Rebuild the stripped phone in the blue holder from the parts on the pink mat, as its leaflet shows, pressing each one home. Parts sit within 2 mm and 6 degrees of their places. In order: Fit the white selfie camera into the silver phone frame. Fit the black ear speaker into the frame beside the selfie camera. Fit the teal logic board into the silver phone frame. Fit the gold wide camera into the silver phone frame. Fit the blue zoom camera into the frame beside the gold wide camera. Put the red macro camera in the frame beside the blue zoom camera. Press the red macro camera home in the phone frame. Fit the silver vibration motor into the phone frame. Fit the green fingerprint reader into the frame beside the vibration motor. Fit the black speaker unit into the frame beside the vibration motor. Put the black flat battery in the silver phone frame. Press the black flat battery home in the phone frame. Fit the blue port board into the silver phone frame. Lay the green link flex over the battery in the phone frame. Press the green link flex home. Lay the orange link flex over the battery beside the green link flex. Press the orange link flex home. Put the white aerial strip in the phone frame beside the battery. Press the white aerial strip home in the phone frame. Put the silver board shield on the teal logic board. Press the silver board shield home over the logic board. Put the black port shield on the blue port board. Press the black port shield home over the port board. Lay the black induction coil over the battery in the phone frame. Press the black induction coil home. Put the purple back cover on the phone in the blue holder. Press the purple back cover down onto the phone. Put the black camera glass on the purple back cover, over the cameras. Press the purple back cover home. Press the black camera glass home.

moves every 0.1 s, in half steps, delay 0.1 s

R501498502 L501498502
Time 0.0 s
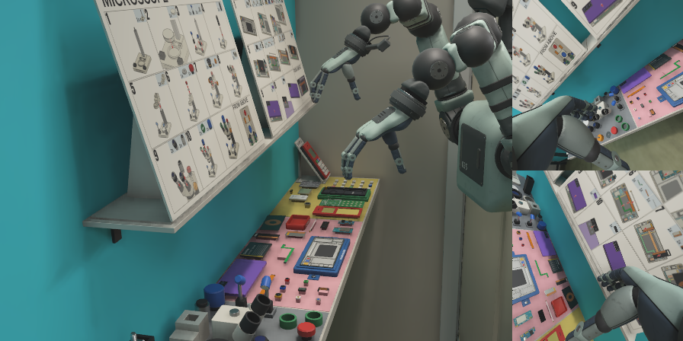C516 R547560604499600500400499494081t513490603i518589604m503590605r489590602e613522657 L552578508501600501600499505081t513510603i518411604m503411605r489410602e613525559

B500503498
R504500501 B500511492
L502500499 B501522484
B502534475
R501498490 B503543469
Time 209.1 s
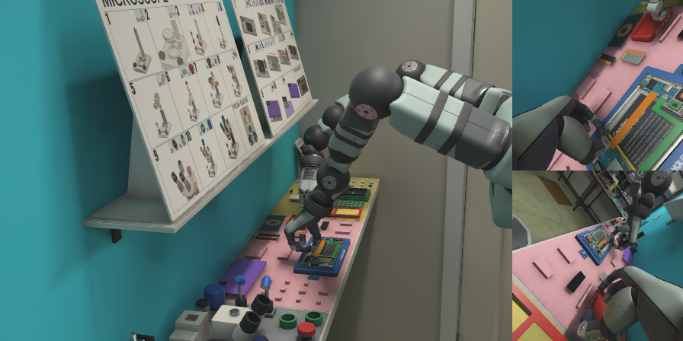C516 R533637616496600500470499404022t513515591i514563592m505536562r492534555e603557644 L525641561517599497591483463000t514467591i516457592m505463556r491465550e552541503

hold
hold
L501502496503492503500
L502504494507484506500
L503504497
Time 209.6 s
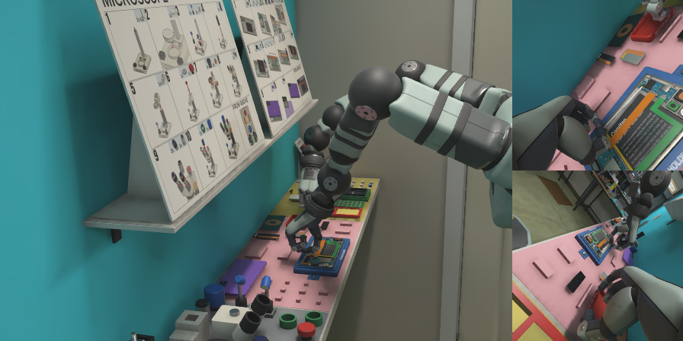C516 R533637616496600500470499404022t513515591i514563592m505536562r492534555e603557644 L525641560515599500593486468000t515467590i516457592m505463556r491465550e552542503

L502502499
L501502498
hold
hold
hold
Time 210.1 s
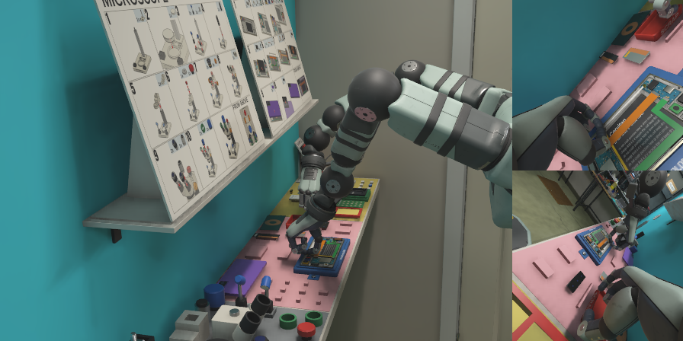C516 R533637616496600500470499404022t513515591i514563592m505536562r492534555e603557644 L525642561515599501594486469000t515468590i517457592m505463556r491465550e552542503

L502498499498496501500
L502498499495492505500
L502498499492490506500
L502496499492492506500
hold
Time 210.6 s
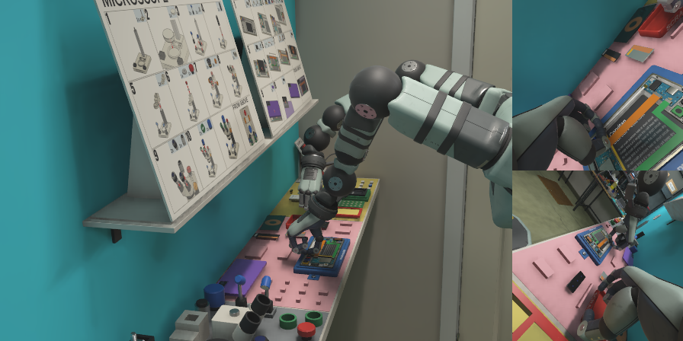C516 R533637616496600500470499404022t513515591i514563592m505536562r492534555e603557644 L526642560511599497596488475000t515468590i517457591m505463556r491465550e553542508

hold
L501500496500498500500
hold
hold
L502500499
hold
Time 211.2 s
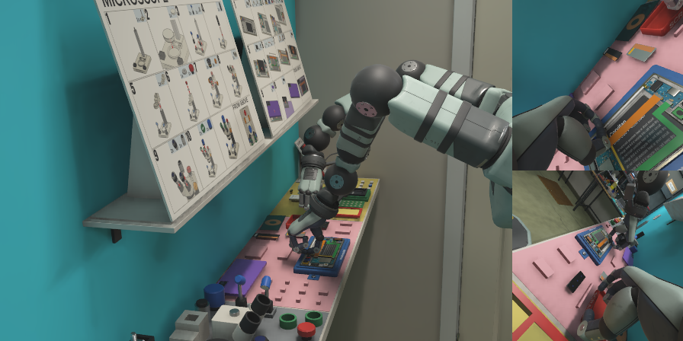C516 R533637616496600500470499404022t513515591i514563592m505536562r492534555e603557644 L526642560511599497596489476000t515468590i517457591m505463556r491465550e554542509

hold
L501500498
hold
hold
Lt500497498i500502499
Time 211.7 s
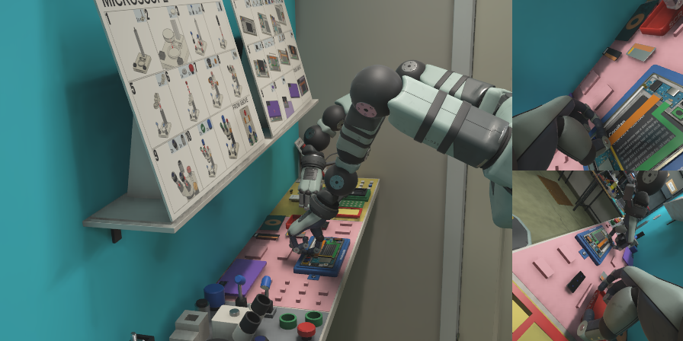C516 R533637616496600500470499404022t513515591i514563592m505536562r492534555e603557644 L526642560511599496596489476000t515468590i517457591m505463556r491465550e554542509

Lt500499500i500501500
Lt500501500i500499500
hold
Lt500502500i500498500
Lt500503500i500496500m500500501r500500501
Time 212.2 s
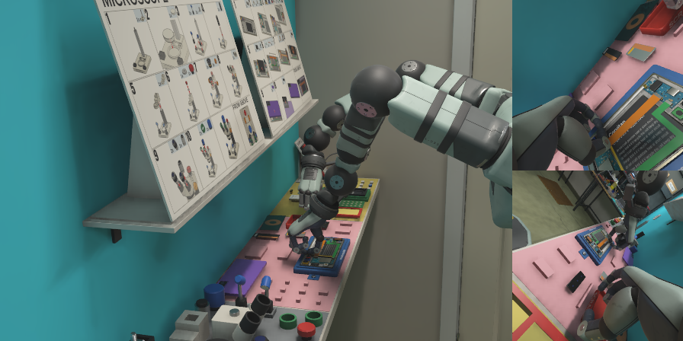C516 R533637616496600500470499404022t513515591i514563592m505536562r492534555e603557644 L526642560511599496596489476000t515468590i516456591m505463556r491465550e554542509

Lt500506500i499492500m500500504r500501503
Li499492500m500500505r500501504
Lt500503500m500500504r500500504
Li499498500m500500503
hold
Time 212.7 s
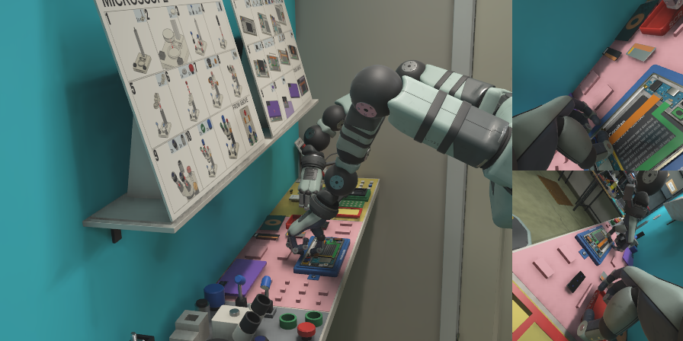C516 R533637616496600500470499404022t513515591i514563592m505536562r492534555e603557644 L526642560511599496596489476006t515474590i516447591m505464561r491466554e554542509

hold
Lr501500501
L503494497
L502490499
L502488509503502505500
L504490522504504509500e502506513
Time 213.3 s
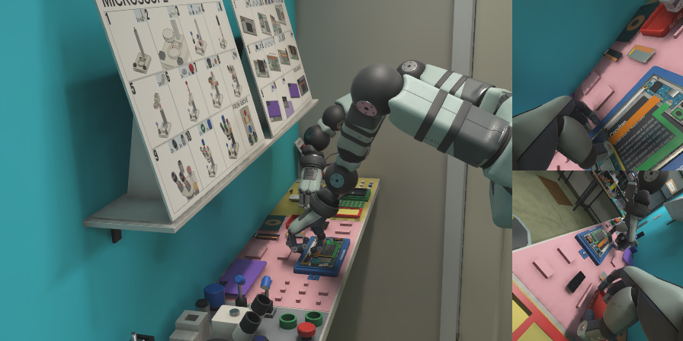C516 R533637616496600500470499404022t513515591i514563592m505536562r492534555e603557644 L526641561511599497596489476006t515474590i515447591m505464562r492466555e554541509

L506492537506506516500
L505496547507508521500
L505500541505508518500
L507502527504506514500
L505502512
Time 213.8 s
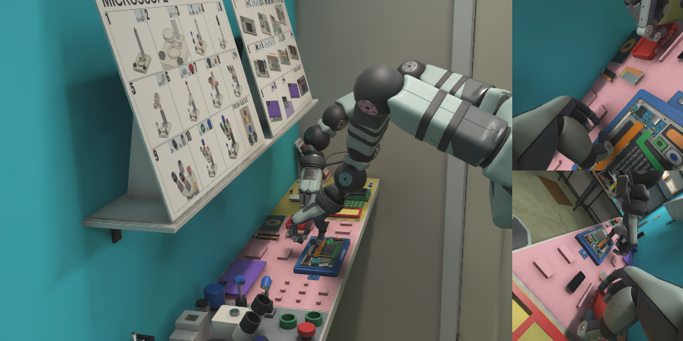C516 R533637616496600500470499404022t513515591i514563592m505536562r492534555e603557644 L526640571495600501595505470006t515474590i515447591m505464562r492466555e557543517

hold
L501498498
L501498498
hold
L501504496
L499508496
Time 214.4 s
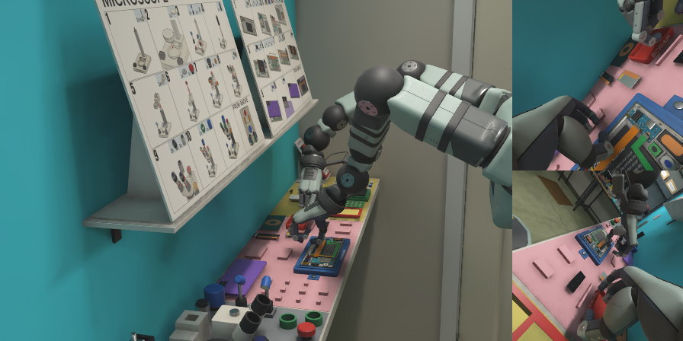C516 R533637616496600500470499404022t513515591i514563592m505536562r492534555e603557644 L526640572494600502595506470006t515474590i515447591m505464562r492466555e557543518

L499510496
L501510498
L502512499
L502514499
hold
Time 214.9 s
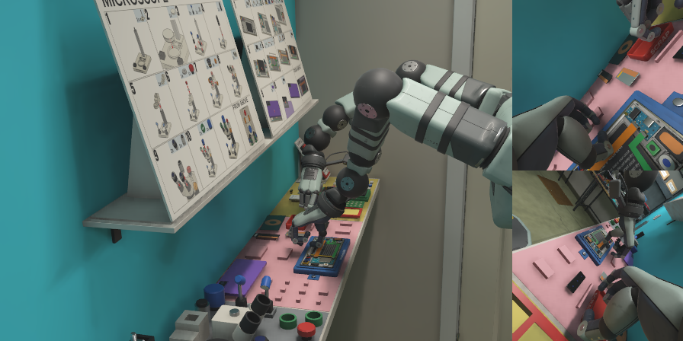C516 R533637616496600500470499404022t513515591i514563592m505536562r492534555e603557644 L526642572494600502595506470005t514473589i515447591m505464562r492466555e556545519

L501510498500500500500t501501503
L499502498t501502503
L499496498t501502504
L501490498t501502504
L503488497
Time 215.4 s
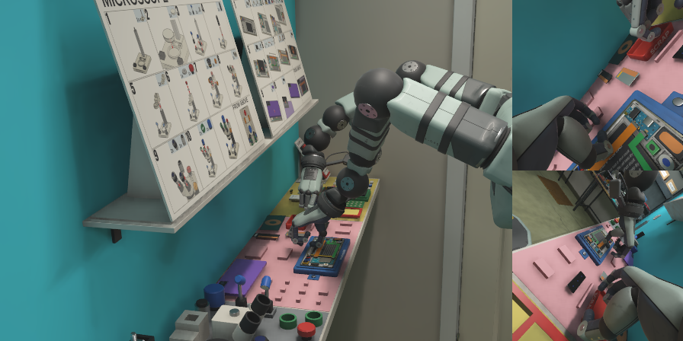C516 R533637616496600500470499404022t513515591i514563592m505536562r492534555e603557644 L526642572494600502595506470006t515474590i515447591m505464562r492466555e557544518

L503490497
Lt500500499
Lt500499498
hold
R502496499t500502500i500498500 L501496498t499502499i499498500
R508486502500506500500t500504499i500496499 L501490502500506500500t499506500i499494500
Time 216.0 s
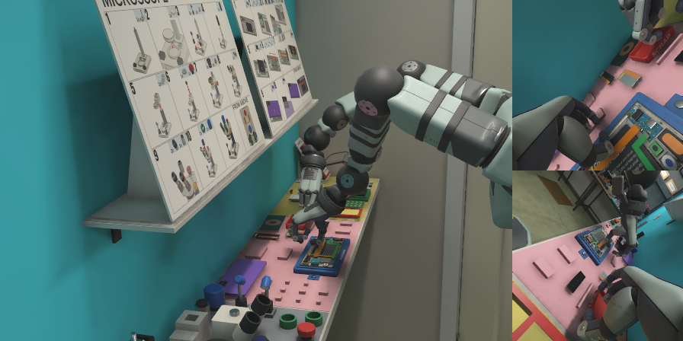C516 R533637616496600500470499404022t513515591i514563592m505536562r492534555e603557644 L526640572494600502595506470006t515474591i515447591m505464562r492466555e557543518

R515474506500514500500t500502500i500499500 L500482506499514502500t499509500i499491500
R525468513500524500500 L501482511499524502500
R532466519500534500500i500501500 L498486514498532501500
R535470522500538500500 L497490518498534501500
R535474522500538500500 L496492520499536502500
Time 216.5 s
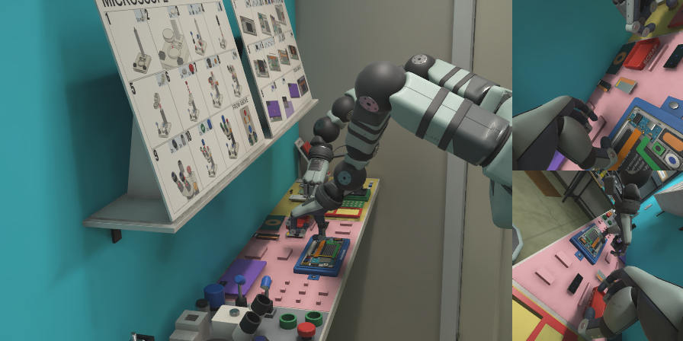C516 R537631620496600501455499411018t513518591i514561592m505536562r492534555e612553649 L526637574494600502589506455019t514483590i514438591m505464562r492466555e557541515

R535480522499538498500e558504529 L497496518499536502500
R535482522499538498500 L497498518498536501500
R535482522500538500500 L497498518498536501500
R537482523500536500500 L497498518499536502500
R537484523499536498500 L497500518499536502500
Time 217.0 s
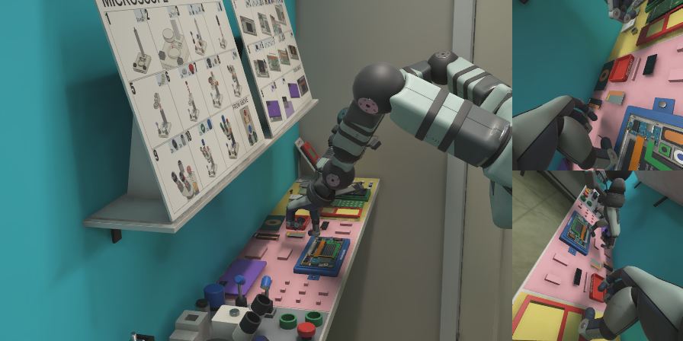C516 R546626626497600501427499432018t513518591i514561591m505536562r492534555e629553657 L524636580493600502569506428020t514483591i514438591m505464562r492466555e555541510

R537486523499538498500 L497500518498536501500
R535490522501538498500 L498502516498536501500e487520494
R533492522500536500500 L497502518499536502500
R528496518500530500500 L497502518499536502500
R520498512501520498500 L499502518498536501500
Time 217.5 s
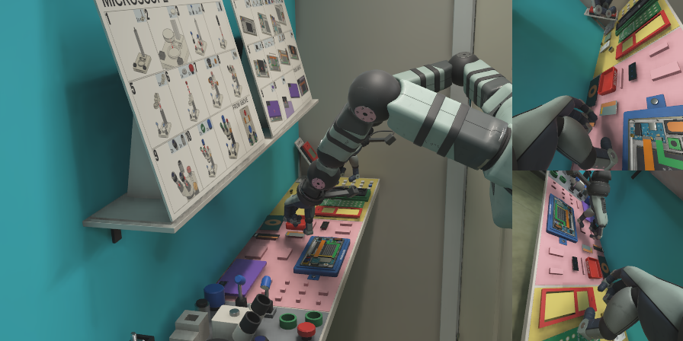C516 R556623633498600500408498461018t513518591i514561591m505536562r492534555e643556660 L523637585492600503542506409020t514483591i514438591m505464562r492466555e552544508

R511500505501510498500 L499504518498534501500
L497504518498536501500
L498504516498536501500
L497504518499536502500
L499508518499536502500
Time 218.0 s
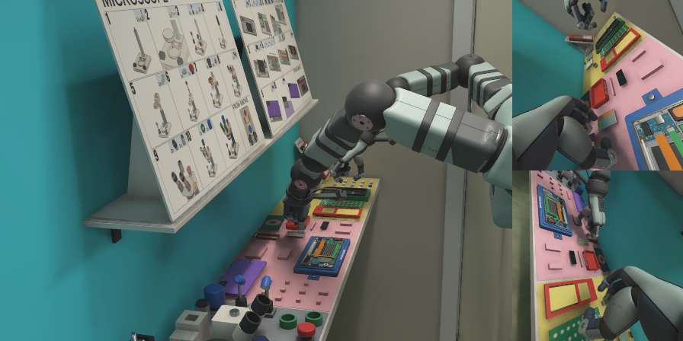C516 R558623635499600501405499470018t513518591i514561591m505536562r492534555e646557661 L522638591492600504510504401020t514483591i514438591m505464562r492466555e551549512

L497508518498536501500
R501498496 L497510518498534501500
L498510516499532502500
L499514512499526502500
L500514508499518502500
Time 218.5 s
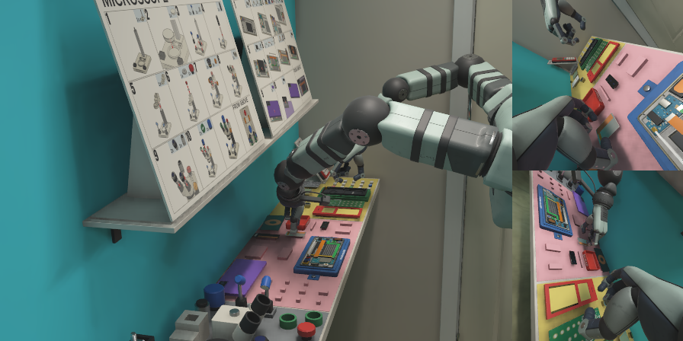C516 R558623635499600501405499470018t513518591i514561591m505536562r492534555e646557661 L521641597491599505475503403020t514483591i514438591m505464562r492466555e551559519

L501508502500510500500
L502502499
hold
hold
L501502496
L501504496
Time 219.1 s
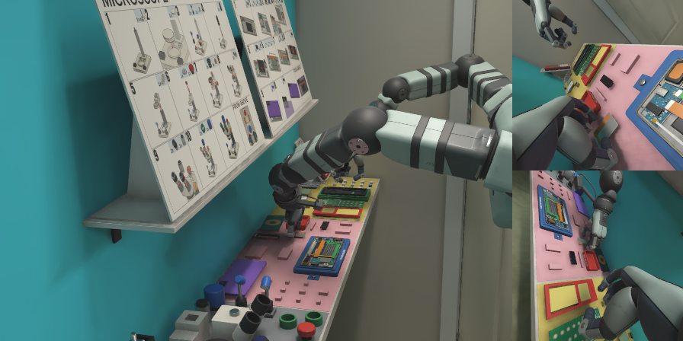C516 R558623635499600501405499470018t513518591i514561591m505536562r492534555e646557661 L521643598492600506469503405020t514483591i514438591m505464562r492466555e551562520

L501506496
L503506497
L503506497
L503504497
hold
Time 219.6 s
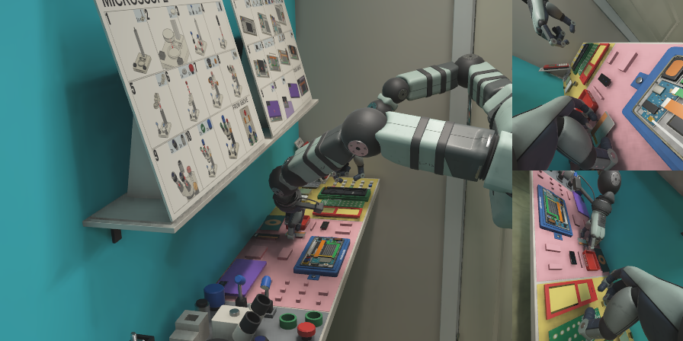C516 R558623635499600501405499470018t513518591i514561591m505536562r492534555e646557661 L521645597492600506469503405020t514483591i514438591m505464562r492466555e551563520

hold
Lt500498500i500502500
Lt500495500i500505500
hold
Li500505500
Lt500501500i500503500
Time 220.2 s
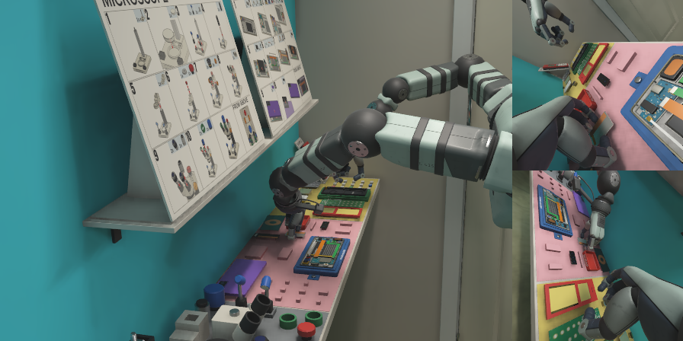C516 R558623635499600501405499470018t513518591i514561591m505536562r492534555e646557661 L521645597492600506469503405015t514480591i514442592m505464562r492466555e551563520

Lt500501499i500502499r500500499
Lt500498499i500503499m500500497r500500497
L501496498
L501490496t501496499i501504499
L505482489t501496499m500500497r499500498
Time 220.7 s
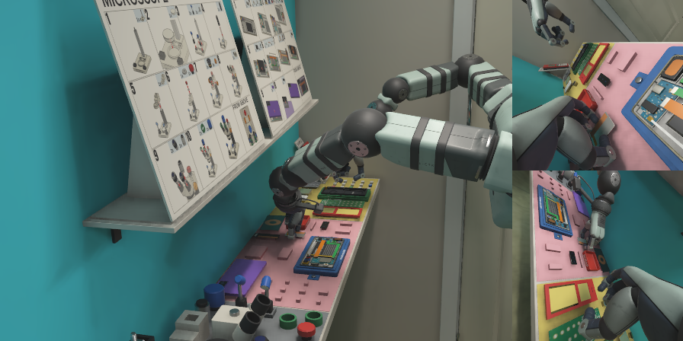C516 R558623635499600501405499470018t513518591i514561591m505536562r492534555e646557661 L521645597492600506469503405013t514479590i514444591m505464560r492466553e551563520

L508474477i501504499r499500498
L513468454501500498500t500496499m500500497r500500498
L520470429i500504499m500500497r500500498
L524476407499500496500i500505499r500499498
L530482396497500495500e495452422
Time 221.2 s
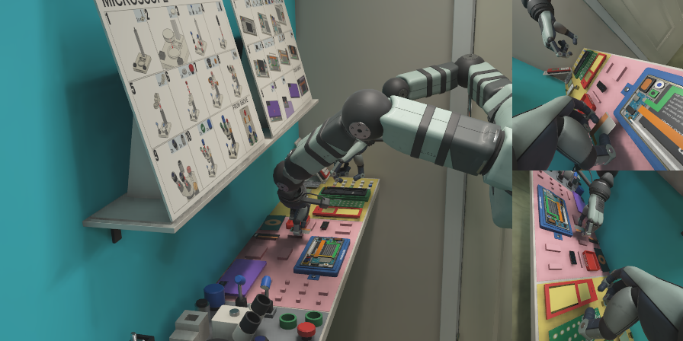C516 R558623635499600501405499470018t513518591i514561591m505536562r492534555e646557661 L525638586493600506469503405012t514478590i514444592m505463555r492466550e550553512

L531488392497500495500
L530494394497500495500
L529502406497500495500
L525510420497500495500
L515514446
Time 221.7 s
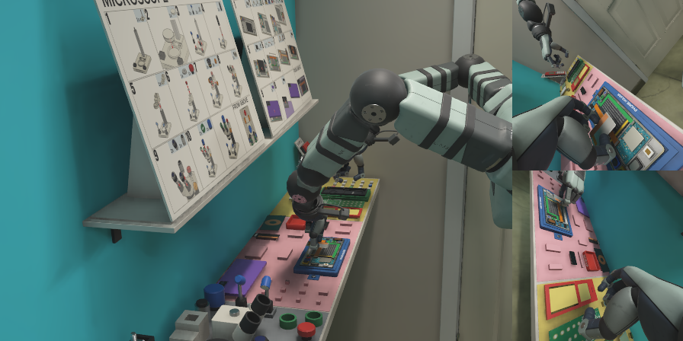C516 R558623635499600501405499470018t513518591i514561591m505536562r492534555e646557661 L532637560497600504470502405012t514478591i514445592m505463555r491465549e551541492

L509516467
L504512485501500498500
hold
hold
hold
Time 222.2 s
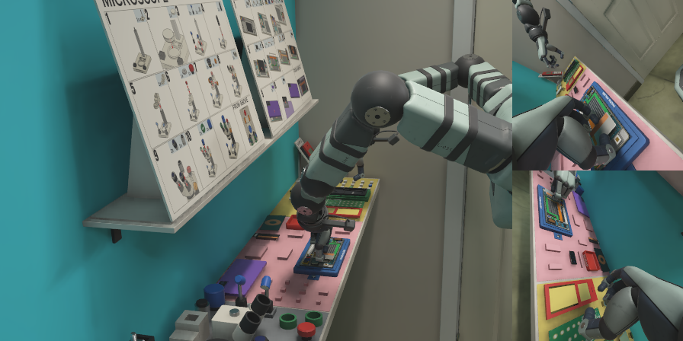C516 R558623635499600501405499470018t513518591i514561591m505536562r492534555e646557661 L534640554498600504470503405012t514478591i514445592m505463555r491465549e550541487

L501502498498502499500
L499504498499502498500
L499506496
L501506496
hold
L502500499
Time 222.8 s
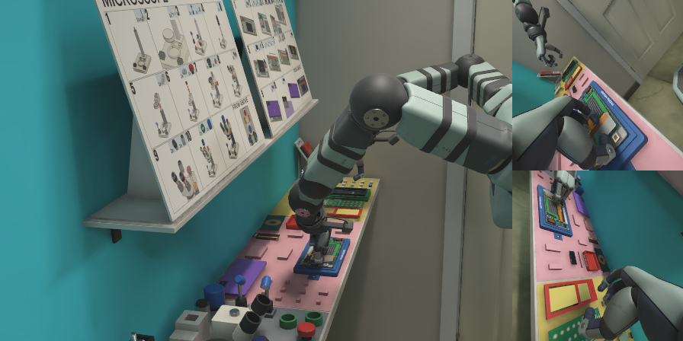C516 R558623635499600501405499470018t513518591i514561591m505536562r492534555e646557661 L533641554499600503469503405012t514478591i514445592m505463555r491465549e550542488

hold
hold
Lt500498500i501503499
Lt501500500i500501500
Lt500501500i500499500
hold
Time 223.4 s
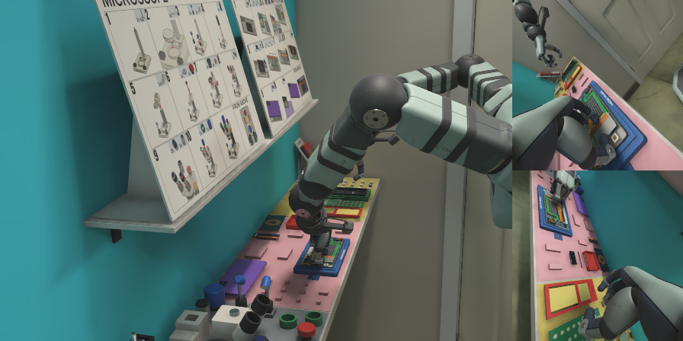C516 R558623635499600501405499470018t513518591i514561591m505536562r492534555e646557661 L534641554499600503469503405012t515478591i514445592m505463555r491465549e550542488

Lt500502500i500498500
Lt500502500i500498500
Lt499505500i499494500m500500501r500500501
Li499494500m500500504r500501503
Li499496499m500500505r500501504
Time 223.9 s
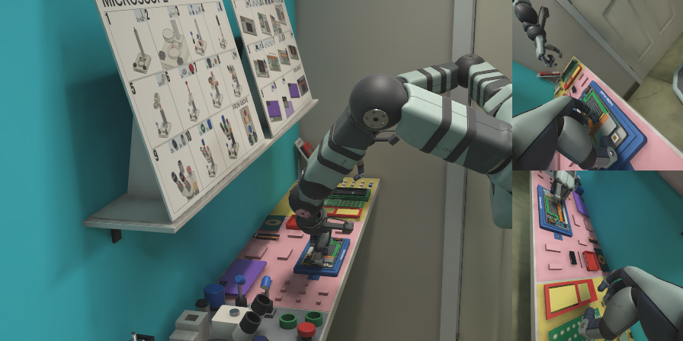C516 R558623635499600501405499470018t513518591i514561591m505536562r492534555e646557661 L534641554499600503469503405019t514483591i514439592m505464556r491465550e550542488

Lm500500505r500501504
L501496498m500500504r500501503
L501492498r500500502
L503488503502500501500
L509488513504500499500r500500501
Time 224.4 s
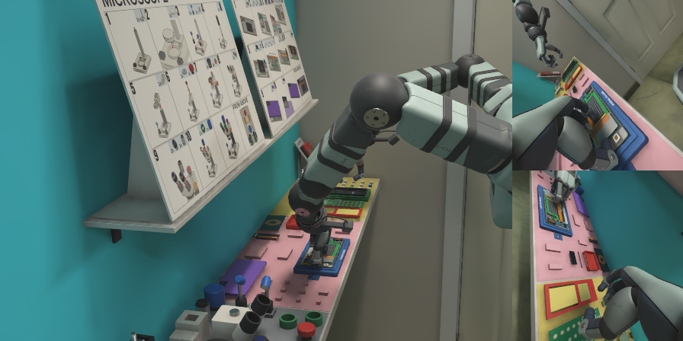C516 R558623635499600501405499470018t513518591i514561591m505536562r492534555e646557661 L533640554499600503469503405021t514484591i514438592m505464562r491466555e550542488

L511492520509500498500
L510498522511498499500
L508502517
hold
L502498501502500501500
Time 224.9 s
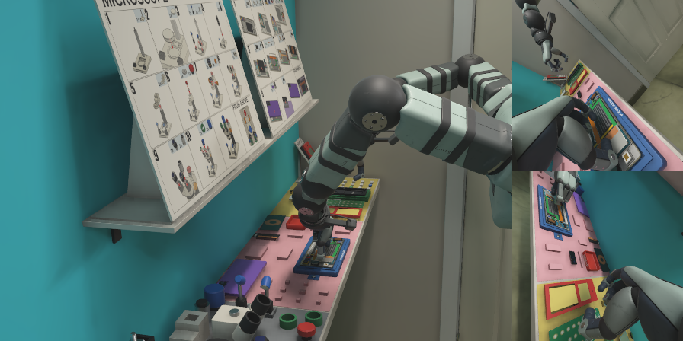C516 R558623635499600501405499470018t513518591i514561591m505536562r492534555e646557661 L536639559500600509470508405021t514484591i514438592m505464562r491466555e550543488

L501498498
hold
L501502496
L501506496
L501510498
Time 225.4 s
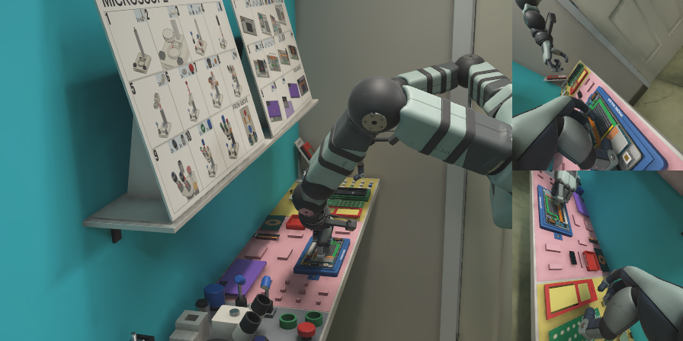C516 R558623635499600501405499470018t513518591i514561591m505536562r492534555e646557661 L536640559500600509470509405021t514484591i514438592m505464562r491466555e549543488

L499512498
L501514498
L501518498
L502518499
hold
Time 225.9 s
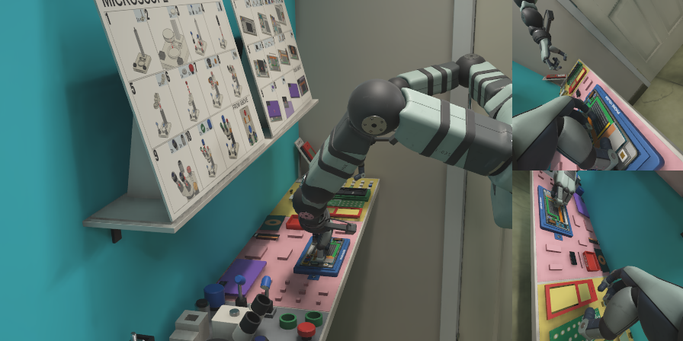C516 R558623635499600501405499470018t513518591i514561591m505536562r492534555e646557661 L535641559499600510470509405020t514483589i514438592m505464562r491466555e549545488

L502512499501502498500
L502502499t499501502
L502494499t499501503
L502488499
L502488499
